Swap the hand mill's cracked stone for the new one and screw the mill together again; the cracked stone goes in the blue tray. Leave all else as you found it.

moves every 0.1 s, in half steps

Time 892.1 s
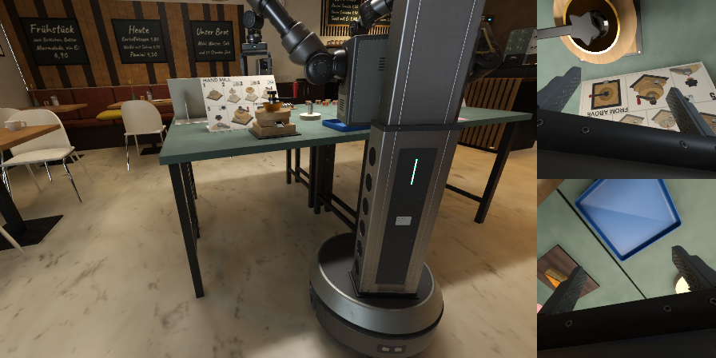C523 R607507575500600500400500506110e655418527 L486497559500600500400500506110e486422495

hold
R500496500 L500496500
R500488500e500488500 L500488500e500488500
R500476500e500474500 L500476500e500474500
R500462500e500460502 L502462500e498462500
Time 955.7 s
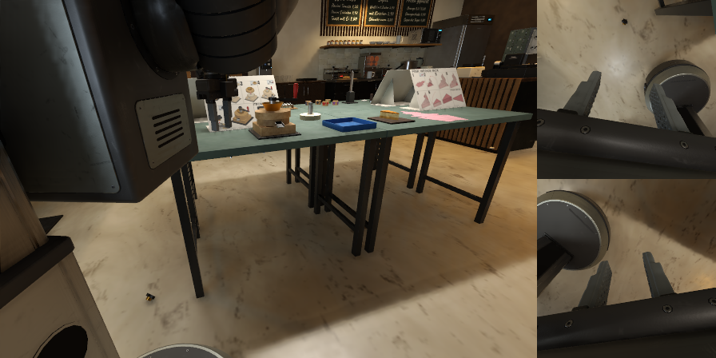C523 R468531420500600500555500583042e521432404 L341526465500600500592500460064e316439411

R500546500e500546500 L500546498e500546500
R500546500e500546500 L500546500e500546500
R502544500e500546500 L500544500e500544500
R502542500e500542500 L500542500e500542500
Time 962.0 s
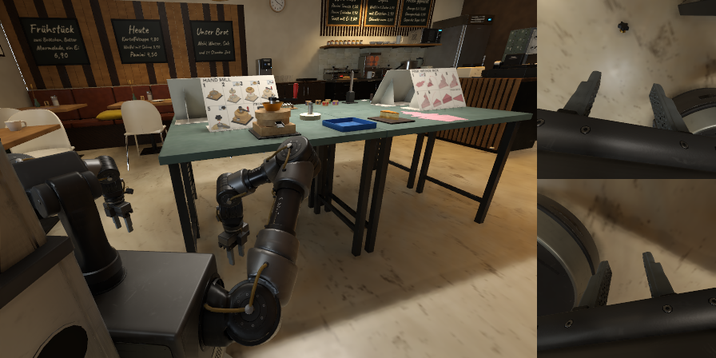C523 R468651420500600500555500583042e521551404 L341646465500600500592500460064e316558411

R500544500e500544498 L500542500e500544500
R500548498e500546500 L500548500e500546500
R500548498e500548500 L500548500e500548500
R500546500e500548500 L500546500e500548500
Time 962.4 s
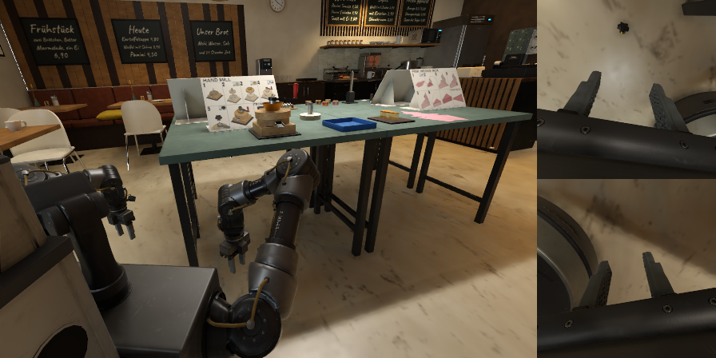C523 R468660420500600500555500583042e521560404 L341655465500600500592500460064e316567411

R500546500e500546500 L500544500e500546500
R500546500e500546500 L500546500e500546500
R500548500e500546500 L500548500e500546500
R500546500e500548500 L500548500e500548500
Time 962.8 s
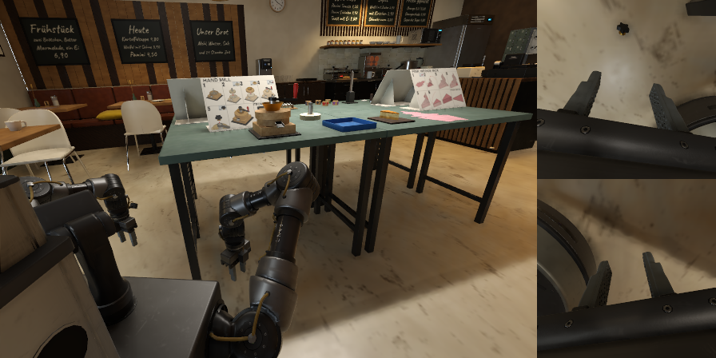C523 R468669420500600500555500583042e520569404 L341664465500600500592500460064e316576411

R500546500e502546500 L500546500e500546500
R500542500e502544500 L500542500e500544500
R500540500e500540498 L500538500e500542498
R500534500e500538494 L500534500e502540496
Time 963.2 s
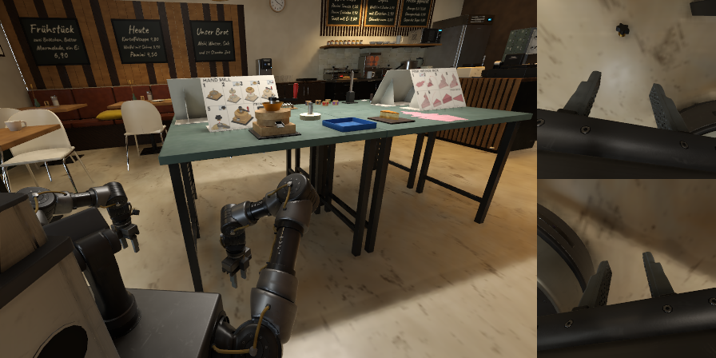C523 R468678420500600500555500583042e521578404 L341673465500600500592500460064e316585411

R500526500e500528494 L500526500e502530496
R500516500e502518498 L500516498e500518498
hold
hold
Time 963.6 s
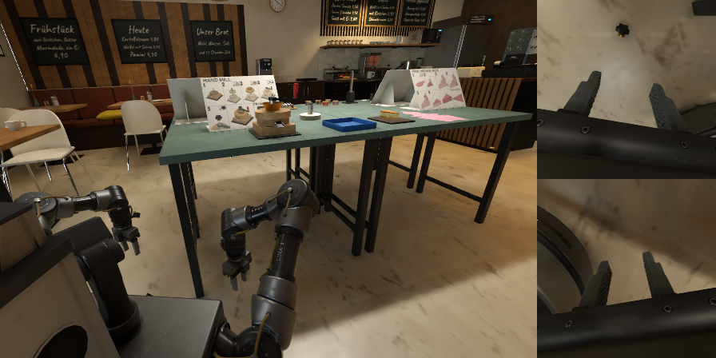C523 R468680420500600500555500583042e521582404 L341675465500600500592500460064e316589410

hold
L500528504
L499556508e490548519
L497590512500502500500e488570527
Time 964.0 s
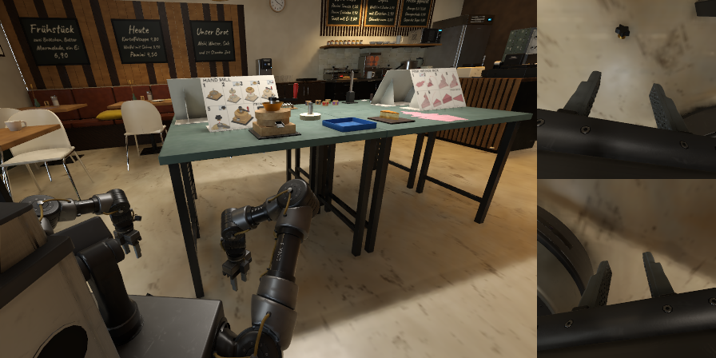C523 R468681420500600500555500583042e521582404 L341682466500600500592500460064e316593412

L497608516e489586531
L497618516500502500500e495588532
L497620516500502500500e500594530
L497620516e506588527
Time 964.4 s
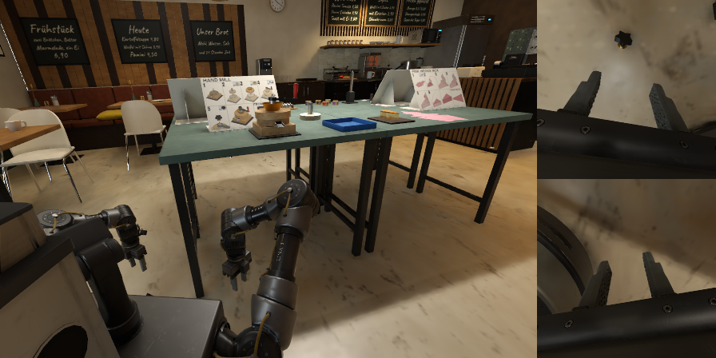C523 R468680420500600500555500583042e521582404 L340705469500600499591500459064e315610418

L497620518502502500500e510584523
L497620518e514588521
L497616516502502500500e517590517
L497598512
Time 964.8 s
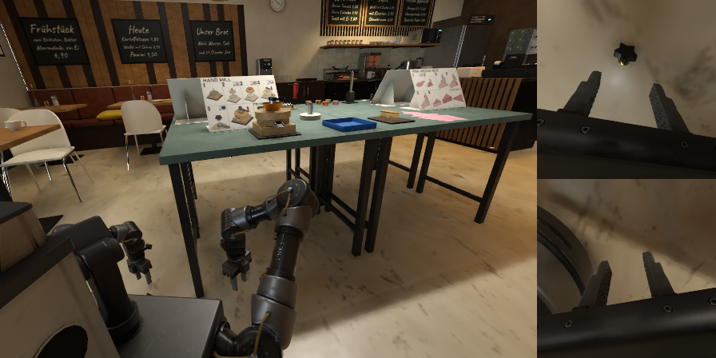C523 R468681420500600500555500583042e521582404 L340729472500600500591500458064e318627423

L499572510502502500500
L499538508
hold
hold
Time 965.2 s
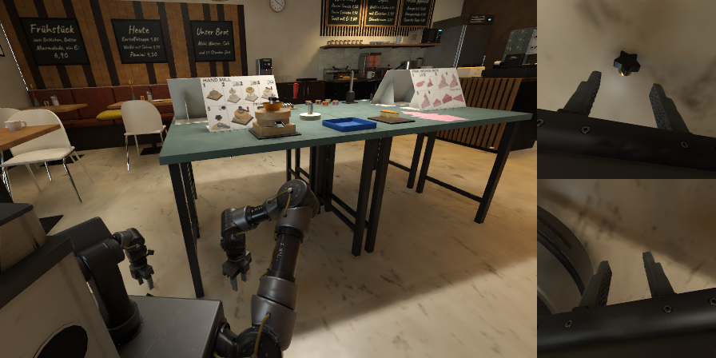C523 R468681420500600500555500583042e521582403 L339736473500600500590500457064e320634424

hold
hold
L500522500
L502544500
L500564498
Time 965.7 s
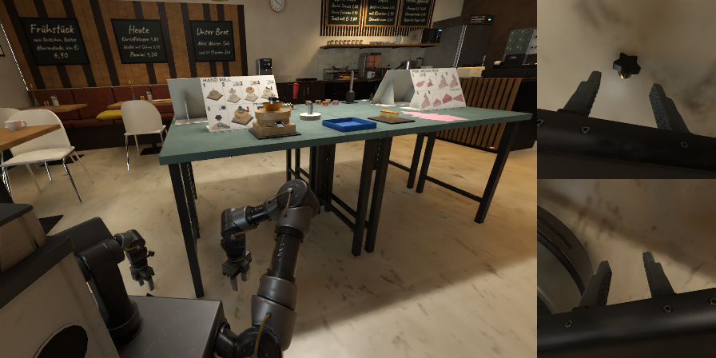C523 R468681420500600500555500583042e521582403 L340740473500600500590500457064e321637424

L500566500
L500560500
L500550500
L500536500
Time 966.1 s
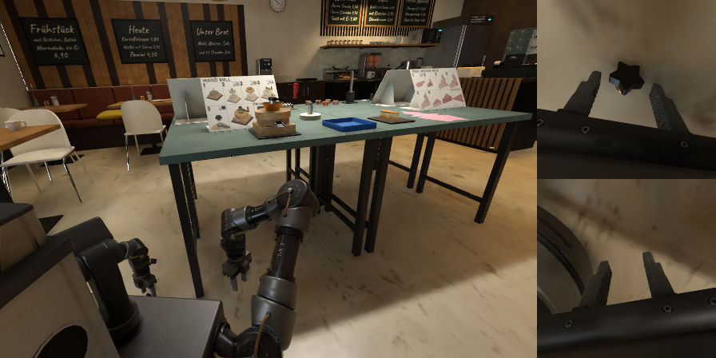C523 R468681420500600500555500583042e521582403 L339751473500600500591500457064e325645425

L500528500
L500516500
hold
hold
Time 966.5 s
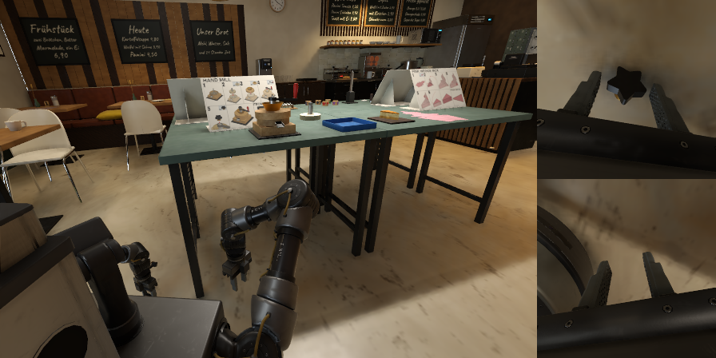C523 R468681420500600500555500583042e521582403 L340755473500600500590500457064e326648425

L500500500500500500460
L500500500500500500460
L500500500500500500460
hold
L500500500500500500460
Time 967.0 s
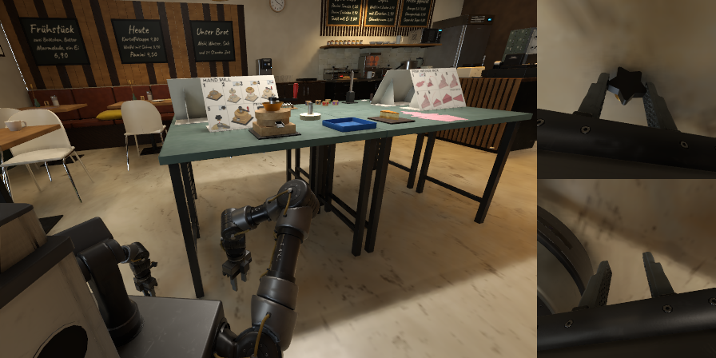C523 R468681420500600500555500583042e521582404 L340755473500600500590500457044e326648425

L500500500500500500490
L500496500500500500490
L500476500500500500490
L500452500
L500422498
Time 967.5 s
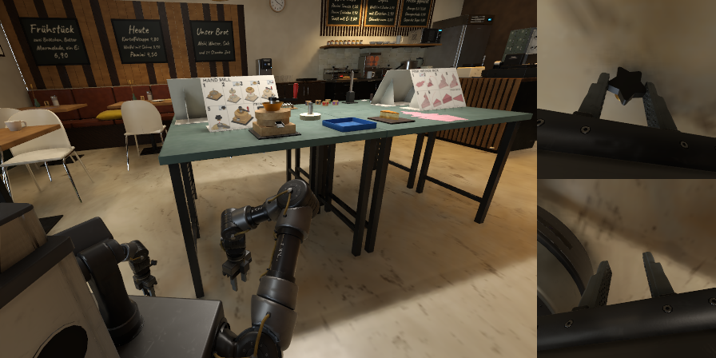C523 R468681420500600500555500583042e521582404 L340751473500600501590500457044e324645425

L501404492
L501388490
L503384488
L503382486
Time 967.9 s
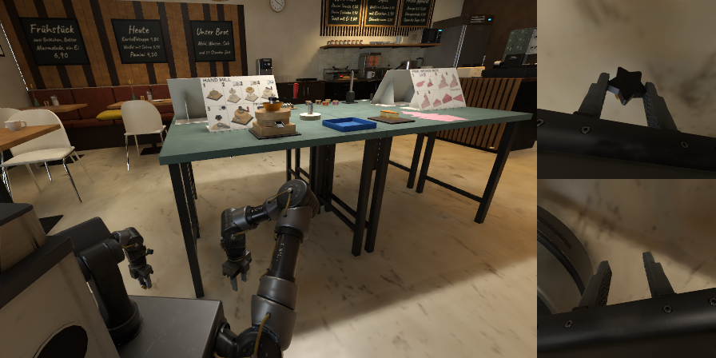C523 R468681420500600500555500583042e521582404 L340731472500600501590501457044e317631423

L503382486e477418482
L503380486
L503380486
L503382486
